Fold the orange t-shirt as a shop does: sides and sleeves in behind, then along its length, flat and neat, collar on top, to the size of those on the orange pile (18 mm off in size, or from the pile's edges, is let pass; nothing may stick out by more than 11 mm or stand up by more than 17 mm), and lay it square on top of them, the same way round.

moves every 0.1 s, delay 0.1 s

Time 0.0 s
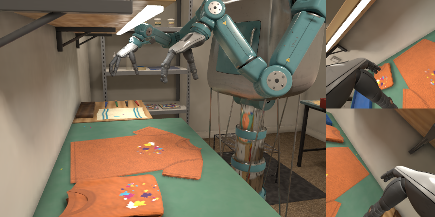C514 R462536553500600500412500452096t515488623i521606624m504606625e528501621 L517529453500600500588500548096t515512623i521394624m504394625e586532445

hold
B496499501
B486496503
B472492506
B460488509
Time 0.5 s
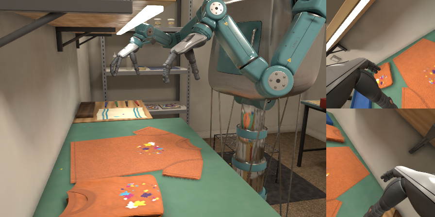C514 R464537554500600500413500451096t515488623i521606624m504606625e530501622 L520529455500600500587500549096t515512623i521394624m504394625e588532447

B450485512
B445484513
B443483513
B445484513
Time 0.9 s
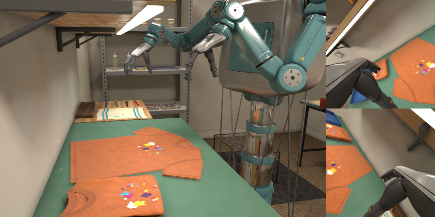C514 R480537567500600500414500448096t515488623i521606624m504606625e541501635 L539529469500600500586500552096t515512623i521394624m504394625e605532462

B450485512
B459488510
B471491507
B484495504
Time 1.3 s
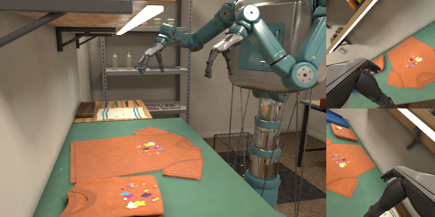C514 R494536579500600500416500445096t515488623i521606624m504606625e553501650 L556528483500600500584500555096t515512623i521394624m504394625e624532479

hold
hold
hold
hold
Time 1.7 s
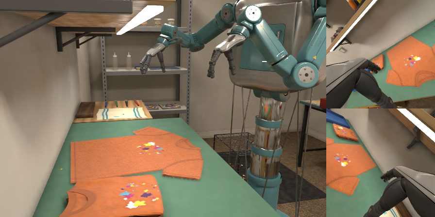C514 R494537579500600500417500445096t515488623i521606624m504606625e555502652 L557529484500600500584500555096t515512623i521394624m504394625e627532482

hold
hold
hold
R503504493t500502501i500498501m500498500 L496505497500502500500t500498501i500502501m500502500
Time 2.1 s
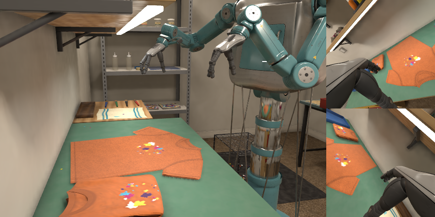C514 R495536579500600500417500445096t515488623i521606624m504606625e555502652 L557529484500600500584500555096t515512623i521394624m504394625e627532482

R506508487t500507501i500493501m500492500 L493511495500503500500t500493501i500507501m500508500
R508510482t500511501i500489501m500488500 L491515493500504501500t500489501i500511501m500512500e508501489
R509512480499500501500t500512501i500487500m500488500 L489516493500505501500t500488500i500513500m500512500e508498481
R510514479t500512500i500489500m500488500 L488518492500506501500t500488500i500511500m500512500e508496478
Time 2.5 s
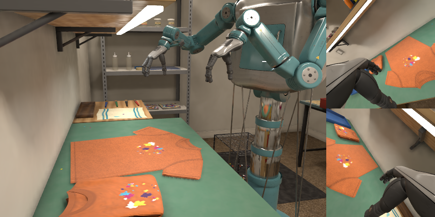C514 R497540574500600500417500445085t515496624i521596626m504597625e554504649 L554534482500600500586501551085t515504624i521404626m504403625e629532480

R511515478t500512500i500489500m500488500 L487519492500506501500t500488500i500511500m500512500e508496478
R511517477500499501500t500511500i500488500m500488500 L487521492500506501500t500487500i500512500m500512500e508495478
R511518475t500507500i500494500m500493500 L486522491500507501500t500498500i500502500m500504500e508494479
R511519475t500508500i500496500m500498500 L486524491500508501500t500491500i500504500m500502500e508496485
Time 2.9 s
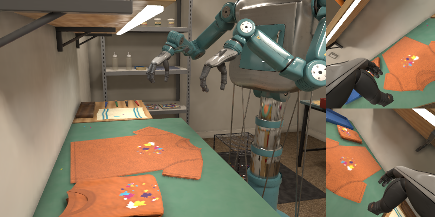C514 R502547564498600499417498444057t515510625i521582625m504583625e555512643 L548542479499600499590501543057t515489624i521418625m504417625e631530470

R512520476499500501500t500500499i500498500m500498500 L487525491500508502500t500499500i500502500m500502500
R511522477t500503500i500496500m500496500 L487525491500508502500t500496500i500505500m500505500
R511522478499499501500t500504500m500498500 L488525491500508501500t500498500i500504500m500505500
R510522479t501517498i500489499m500494499 L488526492500509501500t500490499i500506499m500503499
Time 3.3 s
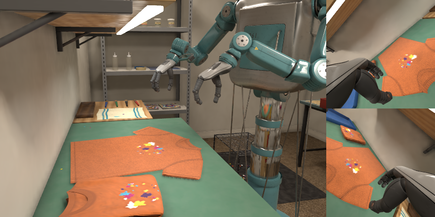C514 R506556553497600499417497444050t515514624i521578625m504579625e557520635 L543553475497600500595503532051t515486624i521421626m504420625e634529466

R509523480499500501500t500501500i500498500m500499500 L489527493499509502500t500499500i500501500m500502500
R508524482499500501500t500498500i500501500m500499500 L491527494499508502500t500494500i500505500m500503500
R508524485 L492527494500508502500t500503500i500498500m500500501
R507524488499499501500i500503500 L493526495500509501500i500499500
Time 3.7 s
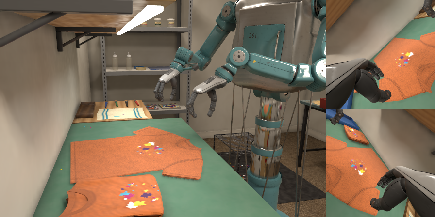C514 R510566545496600498417495444043t515518624i521575625m504577625e560526628 L538564472495600499598505519042t515481624i521425625m504424625e635528465

R505524490 L494526496500509501500m500499500
R504524493499500501500 L495526497500508502500
R502523495499500501500 L497525498500508502500
R501523497 L499524499499506501500
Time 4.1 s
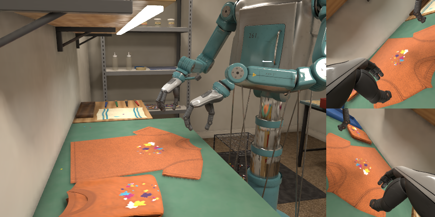C514 R512576541495600496418494443046t515517624i521577625m504577625e564530624 L536576470493600500600506506045t515483624i521423625m504423625e635528464

R501522499 L500524500499504500500
R501522500 L500523501
R500521500 L500521501
R499520501 L500520500
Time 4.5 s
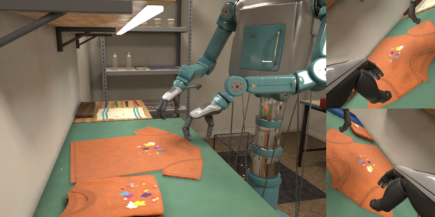C514 R512586541495600496418494443046t515517624i521577625m504577625e567532622 L535586470493600500600507501046t515483624i521423625m504423625e634528465

R500518501 L500519500
R500517500 L500516500
R500516500 L500515500
R500514500 L500513500
